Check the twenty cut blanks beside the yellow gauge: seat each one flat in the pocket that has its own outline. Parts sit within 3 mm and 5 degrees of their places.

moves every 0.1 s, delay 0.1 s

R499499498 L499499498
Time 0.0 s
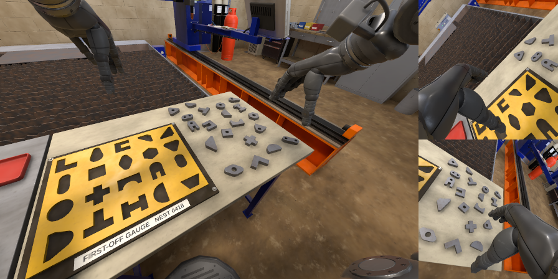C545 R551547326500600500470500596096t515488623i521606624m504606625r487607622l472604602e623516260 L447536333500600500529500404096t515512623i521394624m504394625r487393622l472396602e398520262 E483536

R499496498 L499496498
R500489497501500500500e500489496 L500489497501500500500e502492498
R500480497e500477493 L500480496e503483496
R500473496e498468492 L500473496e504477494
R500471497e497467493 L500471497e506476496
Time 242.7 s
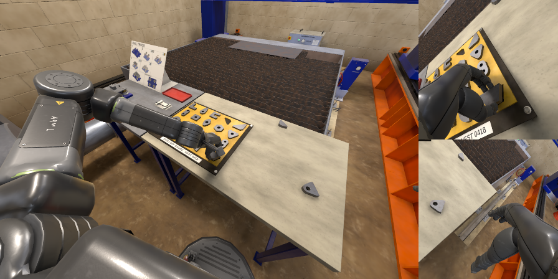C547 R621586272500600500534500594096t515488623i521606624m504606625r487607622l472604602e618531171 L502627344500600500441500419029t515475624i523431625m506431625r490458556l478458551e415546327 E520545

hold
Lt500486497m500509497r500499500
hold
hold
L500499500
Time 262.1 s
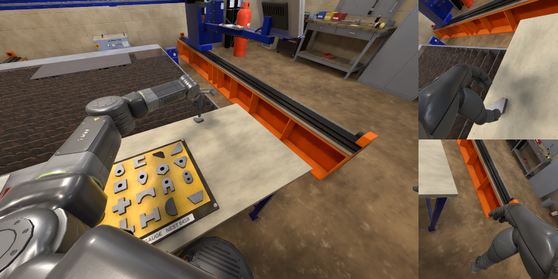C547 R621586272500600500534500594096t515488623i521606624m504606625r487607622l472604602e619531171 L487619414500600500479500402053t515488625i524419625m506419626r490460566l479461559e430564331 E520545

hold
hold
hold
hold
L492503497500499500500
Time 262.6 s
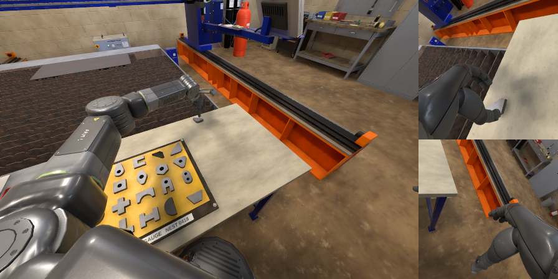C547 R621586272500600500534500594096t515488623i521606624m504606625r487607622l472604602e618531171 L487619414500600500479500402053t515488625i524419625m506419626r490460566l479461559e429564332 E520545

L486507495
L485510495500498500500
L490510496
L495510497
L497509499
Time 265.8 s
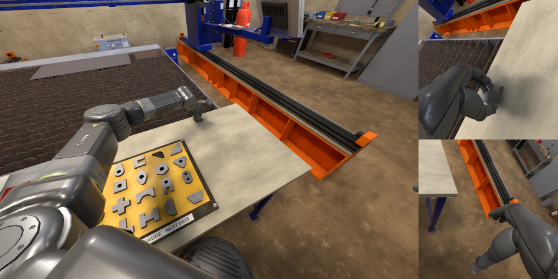C547 R621586272500600500534500594096t515488623i521606624m504606625r487607622l472604602e618531171 L481630412500600500482500402027t515473624i524432625m506432625r490460562l479460555e425570330 E520545

L497475496500512500500r500500497l500500498
L495477493500516500500
L492483489500519499500r500499497l500499498e481493494
L491489487500520499500e480494493
L490494486500520500500
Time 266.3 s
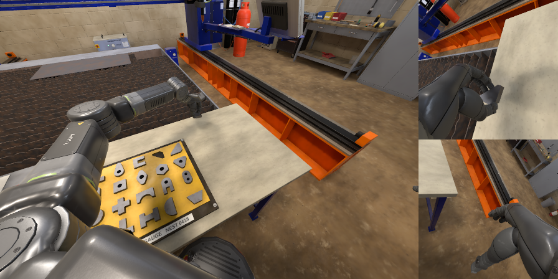C547 R621586272500600500534500594096t515488623i521606624m504606625r487607622l472604602e618531171 L479620409500600500457500410027t515474624i524433625m506432625r490459558l479460552e418566328 E520545

L490498485500520500500
L490498486500519500500r499499499l500499499
L490499486499519500500
L491499486499519500500
L491499485500520499500t502485496r500498499
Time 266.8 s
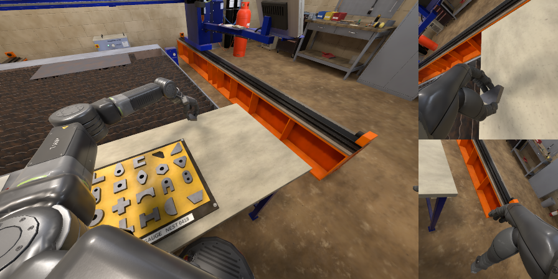C547 R621586272500600500534500594096t515488623i521606624m504606625r487607622l472604602e618531171 L474619401500600500428500431026t515474624i524433625m506432625r490458556l478458551e410566324 E520545

L490499485500520499500
L490499486500520500500
L490499486500519500500
L490499486500519500500
L491499485499520500500
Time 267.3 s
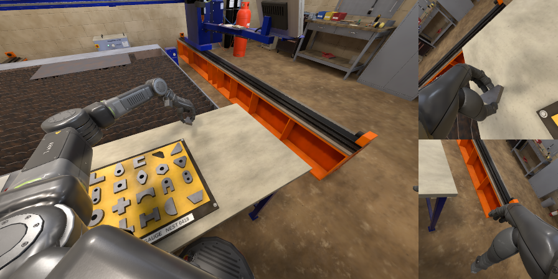C547 R621586272500600500534500594096t515488623i521606624m504606625r487607622l472604602e618531171 L469619394500600500408500460026t515474624i524433625m506432625r490457556l478458551e406568321 E520545

L491498486499520500500
L491499486500519500500e499498500
L491499486500519500500
L491499486500519500500
L490500485499520500500
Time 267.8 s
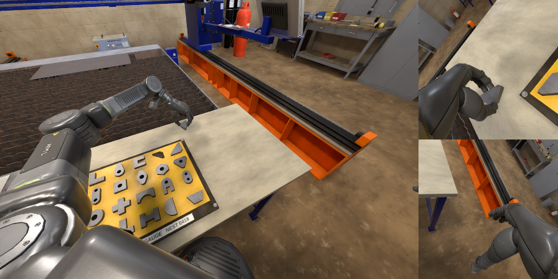C547 R621586272500600500534500594096t515488623i521606624m504606625r487607622l472604602e618531171 L465619387500600500400500494026t515474624i524433625m506432625r490457556l478458551e405569321 E520545

L490499486500520500500
L491499486500519500500
L491499486500519501500
L491498486499519500500
L491498486499519500500
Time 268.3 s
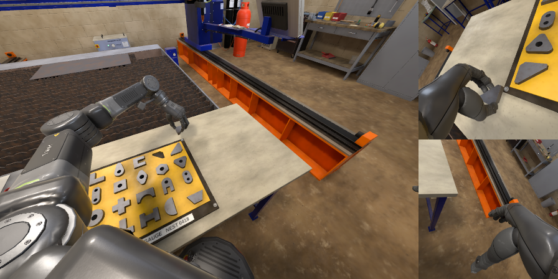C547 R621586272500600500534500594096t515488623i521606624m504606625r487607622l472604602e618531171 L460619379500600501404500529026t515474624i524433625m506432625r490457556l478458551e405570321 E520545

L491499485500520500500
L491499485500520500500
L491499486500520500500e501496501
L491499486500519501500
L490499486499519501500
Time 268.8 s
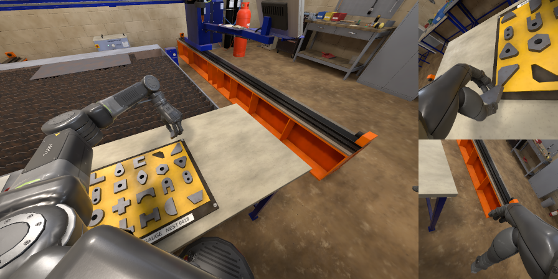C547 R621586272500600500534500594096t515488623i521606624m504606625r487607622l472604602e618531171 L455619372501600501421500561026t515474624i524433625m506432625r490457556l478458551e406569321 E520545

L490499486499519500500
L491499485500520500500
L491499485500520500500
L491499486499519500500
L490499486499519500500
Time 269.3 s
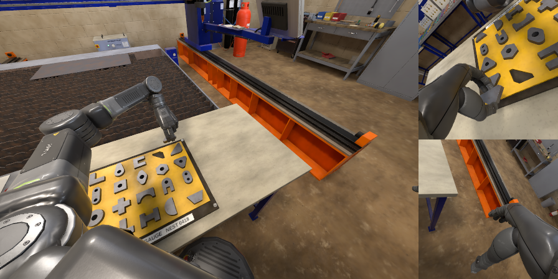C547 R621586272500600500534500594096t515488623i521606624m504606625r487607622l472604602e618531171 L450619364500600500447500585026t515474624i524433625m506432625r490457556l478458551e405569321 E520545

L491499486500519501500
L491499486500519501500e495497497
L491499486500519500500e495491499
L491498485499520500500e495489499
L491498486499520500500e494488497
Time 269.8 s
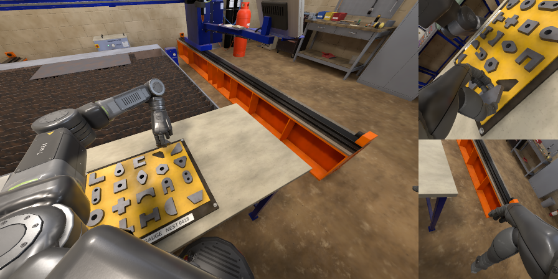C547 R621586272500600500534500594096t515488623i521606624m504606625r487607622l472604602e618531171 L445619357500600500479500598026t515474624i524433625m506432625r490457556l478458551e403567320 E520545

L491500487500519500500e494490497
L492501488500519500500e495491497
L493504490500519500500e497491499
L495507492500518500500
L496509494499515500500
